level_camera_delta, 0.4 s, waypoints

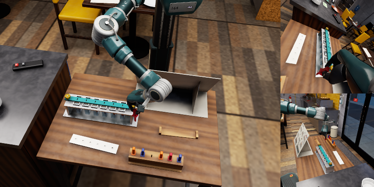R 10 904 684, 0 100 -1, -82 1 58, 3, tips 15 35 124, 15 61 125, 7 45 62, -10 42 56, -22 42 51. Base. Camera 1099, 3 75 66, 100 -4 0

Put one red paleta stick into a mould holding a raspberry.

R471493550501589500497t501511497i501491497m500499501r500499501l500500500 B500500500
